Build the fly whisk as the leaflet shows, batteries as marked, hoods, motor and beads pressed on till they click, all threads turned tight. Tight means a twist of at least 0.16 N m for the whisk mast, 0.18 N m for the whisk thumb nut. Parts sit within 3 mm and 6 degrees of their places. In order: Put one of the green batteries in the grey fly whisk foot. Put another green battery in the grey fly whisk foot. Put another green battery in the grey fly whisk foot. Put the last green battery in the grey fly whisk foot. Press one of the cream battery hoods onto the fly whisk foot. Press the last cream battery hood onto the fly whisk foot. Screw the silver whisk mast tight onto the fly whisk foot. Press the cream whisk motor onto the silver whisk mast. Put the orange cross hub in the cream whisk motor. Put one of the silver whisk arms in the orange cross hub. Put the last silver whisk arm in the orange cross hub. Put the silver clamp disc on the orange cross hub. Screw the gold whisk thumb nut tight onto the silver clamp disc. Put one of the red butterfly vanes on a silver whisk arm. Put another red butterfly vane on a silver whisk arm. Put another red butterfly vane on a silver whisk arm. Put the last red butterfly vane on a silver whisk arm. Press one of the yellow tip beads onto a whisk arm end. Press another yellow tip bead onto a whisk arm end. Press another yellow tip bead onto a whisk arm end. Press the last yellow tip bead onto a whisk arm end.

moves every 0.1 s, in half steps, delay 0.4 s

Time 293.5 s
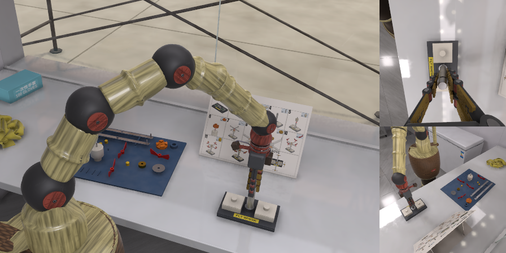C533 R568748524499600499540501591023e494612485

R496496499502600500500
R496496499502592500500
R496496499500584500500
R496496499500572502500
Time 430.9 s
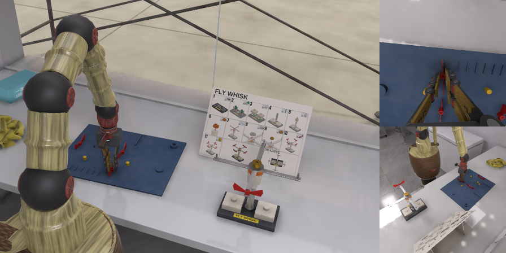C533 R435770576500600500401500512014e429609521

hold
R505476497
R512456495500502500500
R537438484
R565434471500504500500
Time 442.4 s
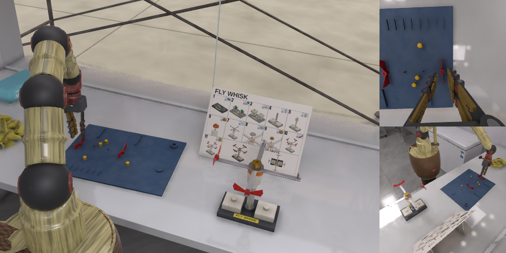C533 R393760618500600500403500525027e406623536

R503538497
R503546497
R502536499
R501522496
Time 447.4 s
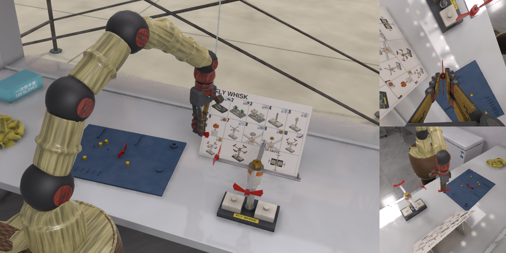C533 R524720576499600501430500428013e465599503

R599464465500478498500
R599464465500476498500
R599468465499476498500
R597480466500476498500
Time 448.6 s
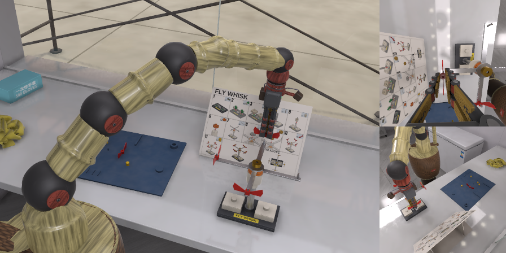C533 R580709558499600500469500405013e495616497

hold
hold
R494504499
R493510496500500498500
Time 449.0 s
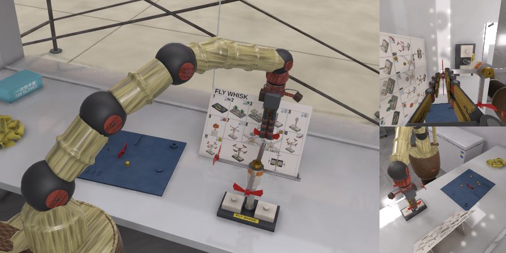C533 R580710558499600500469500405013e496617498

R493512496
R494504499
R496500499
hold
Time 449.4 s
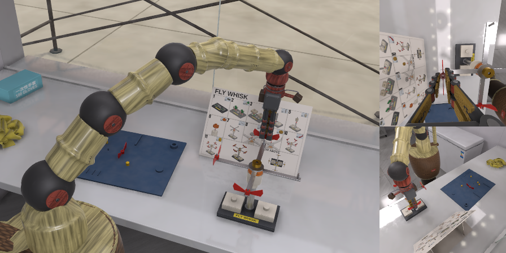C533 R580711558499600501469500405013e496617497

hold
hold
hold
hold
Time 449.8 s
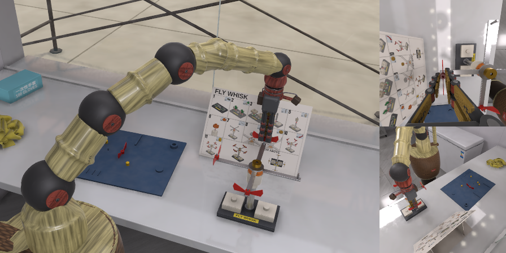C533 R580713557500600501469501405013e495616497

R494496499
R492496498
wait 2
R496508499
R496520499
R496522499
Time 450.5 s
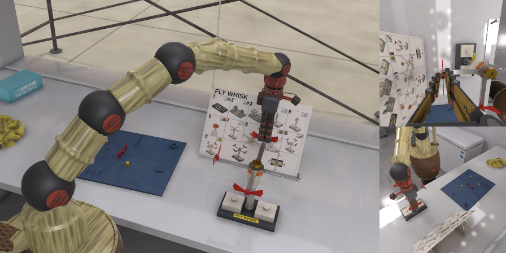C533 R579713557500600501469501405013e495616497

R496514499
R494504499
hold
hold
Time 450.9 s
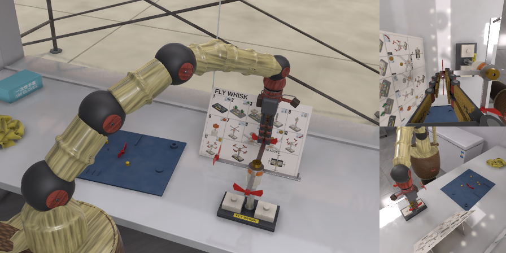C533 R579716557500600501469500405013e495617498

hold
R497496497500500500511
hold
hold
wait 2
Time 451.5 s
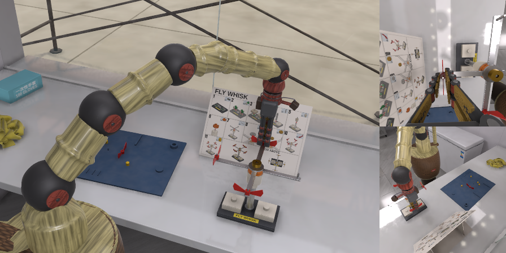C533 R579718558500600501469501405013e495617498

hold
hold
hold
R496474499
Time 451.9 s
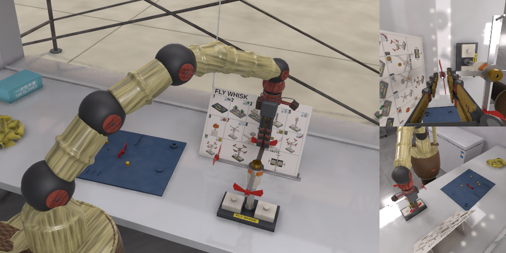C533 R579718557500600501469501405024e495617498

R492452500
R476440504
R459450508498502500500
R458474512
R467502510
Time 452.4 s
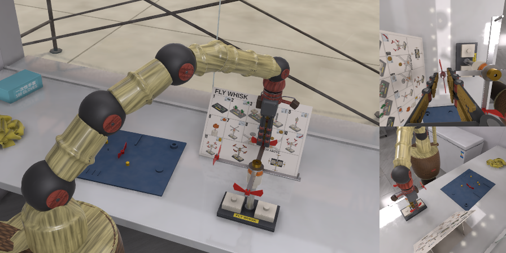C533 R579715558500600501469501405024e495617498

R481514503
R492510500
hold
hold
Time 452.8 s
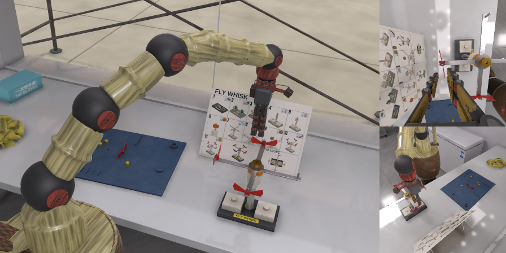C533 R572707560501600500468500405025e490611497

hold
hold
R498508500
R498522500
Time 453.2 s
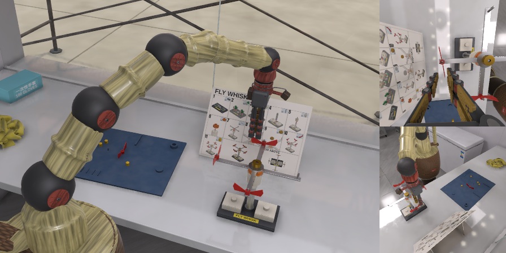C533 R571710560500600500468500405024e489611498

R497526497
R496520499
R496512499
R496506499
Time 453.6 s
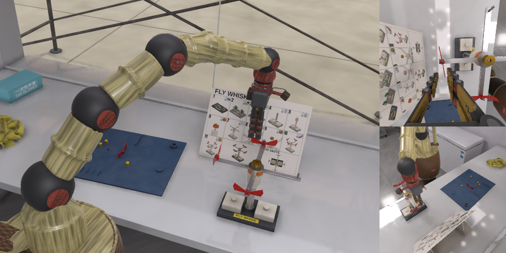C533 R571711560500600500468500405025e490611498

R497500497
hold
R497496497500500500482
hold
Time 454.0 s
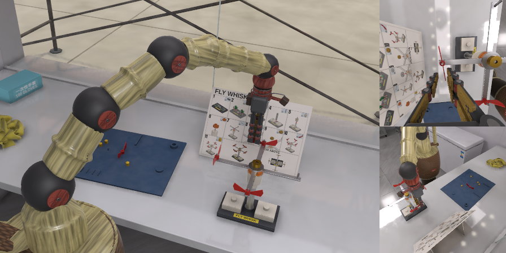C533 R571716560500600500468500405024e490613498

hold
hold
hold
hold
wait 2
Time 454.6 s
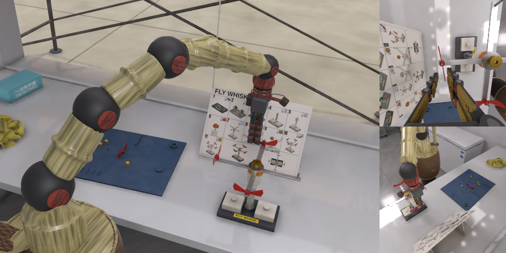C533 R571716560500600500468500405024e490613499

hold
hold
R498496500500500500517
hold
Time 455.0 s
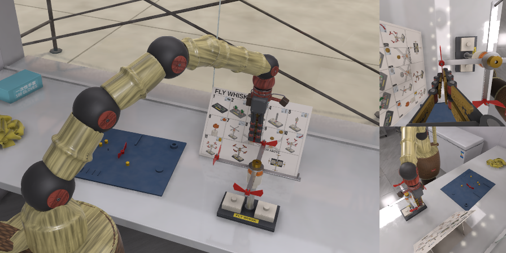C533 R571716560500600500468500405003e490613499

hold
hold
hold
hold
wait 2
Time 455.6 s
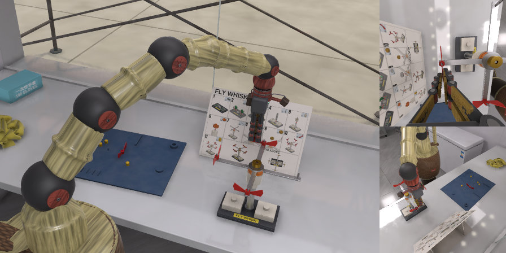C533 R571716560500600500468500405003e491613499

hold
hold
R497476497
R492456498500502500508
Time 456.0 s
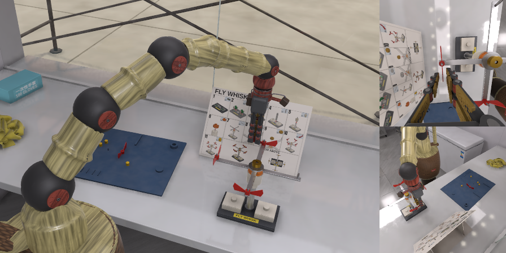C533 R571716560500600500468500405020e491613499

R474444506500508498500
R447454514500516500500
R422478526500524500500
R406508532500530500500
R399528535500532500500
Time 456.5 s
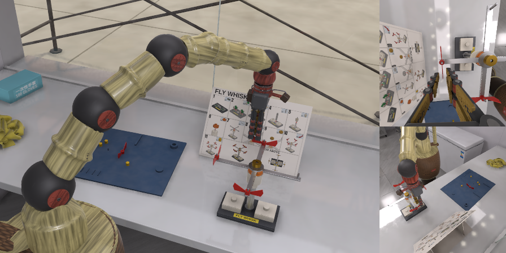C533 R571711560500600500467500406020e490611498

R399534533500534502500
R400536531501532502500
R402538531502532500500
R402536531500532500500
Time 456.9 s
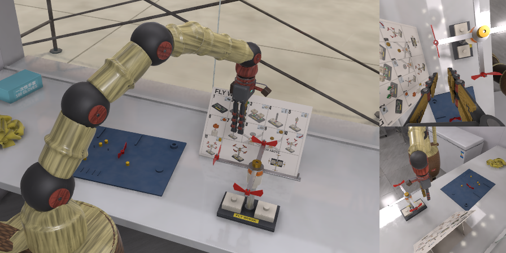C533 R554709566501600500450500413028e481604498

R400536531500532502500
R401536533500532502500
R401538533502532500500
R402538531502532500500
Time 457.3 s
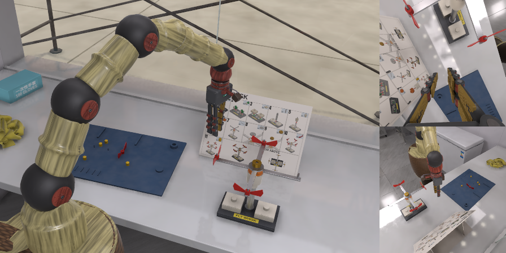C533 R534718573501600500431500428028e471600501

R402538530501532502500
R404536532501532502500
R402538531500532500500
R403536534500532500500
